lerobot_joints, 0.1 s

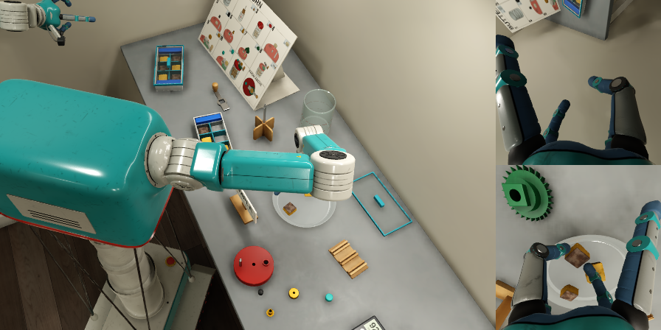R joints 15 97 -51 112 -98 53 -22, 286 -525 28, 1 -1 -100, -68 -73 0, 32, tips 0 -25 122, 96 0 109, 0 20 121, -94 0 110. L joints 91 85 -83 137 -133 60 -92, 489 260 330, 81 -12 -57, -58 -2 -82, 43, tips 0 28 123, 96 0 108, 0 -28 123, -93 0 111. Torso joints 554. Base. Camera -517 -553 1272, 54 13 -83, 25 -97 1
{"right_j1.pos": 14.8, "right_j2.pos": 97.2, "right_j3.pos": -50.7, "right_j4.pos": 111.9, "right_j5.pos": -97.7, "right_j6.pos": 52.8, "right_j7.pos": -22.2, "right_grip.pos": 25, "right_thumb_x.pos": 0.0, "right_thumb_y.pos": -24.7, "right_thumb_z.pos": 122.4, "right_index_x.pos": 95.6, "right_index_y.pos": 0.0, "right_index_z.pos": 109.2, "right_middle_x.pos": 0.0, "right_middle_y.pos": 20.4, "right_middle_z.pos": 120.6, "right_ring_x.pos": -94.2, "right_ring_y.pos": 0.0, "right_ring_z.pos": 110.4, "left_j1.pos": 91.2, "left_j2.pos": 85.0, "left_j3.pos": -82.5, "left_j4.pos": 136.5, "left_j5.pos": -133.1, "left_j6.pos": 59.7, "left_j7.pos": -92.3, "left_grip.pos": 34, "left_thumb_x.pos": 0.0, "left_thumb_y.pos": 28.4, "left_thumb_z.pos": 123.1, "left_index_x.pos": 96.3, "left_index_y.pos": 0.0, "left_index_z.pos": 108.4, "left_middle_x.pos": 0.0, "left_middle_y.pos": -28.4, "left_middle_z.pos": 123.2, "left_ring_x.pos": -93.1, "left_ring_y.pos": 0.0, "left_ring_z.pos": 111.3, "t1.pos": 553.9, "forward.pos": 0.0, "left.pos": 0.0, "turn_left.pos": 0.0}

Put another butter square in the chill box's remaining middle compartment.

{"right_j1.pos": 14.6, "right_j2.pos": 97.0, "right_j3.pos": -50.8, "right_j4.pos": 112.0, "right_j5.pos": -98.1, "right_j6.pos": 52.7, "right_j7.pos": -22.0, "right_grip.pos": 27, "right_thumb_x.pos": 0.0, "right_thumb_y.pos": -25.7, "right_thumb_z.pos": 123.4, "right_index_x.pos": 96.6, "right_index_y.pos": 0.0, "right_index_z.pos": 108.2, "right_middle_x.pos": 0.0, "right_middle_y.pos": 26.4, "right_middle_z.pos": 123.6, "right_ring_x.pos": -97.2, "right_ring_y.pos": 0.0, "right_ring_z.pos": 107.4, "left_j1.pos": 91.2, "left_j2.pos": 85.1, "left_j3.pos": -82.5, "left_j4.pos": 136.5, "left_j5.pos": -133.1, "left_j6.pos": 59.6, "left_j7.pos": -92.4, "left_grip.pos": 34, "left_thumb_x.pos": 0.0, "left_thumb_y.pos": 28.3, "left_thumb_z.pos": 123.1, "left_index_x.pos": 96.5, "left_index_y.pos": 0.0, "left_index_z.pos": 108.2, "left_middle_x.pos": 0.0, "left_middle_y.pos": -28.7, "left_middle_z.pos": 123.6, "left_ring_x.pos": -96.3, "left_ring_y.pos": 0.0, "left_ring_z.pos": 108.1, "t1.pos": 553.8, "forward.pos": 0.0, "left.pos": 0.0, "turn_left.pos": 0.0}
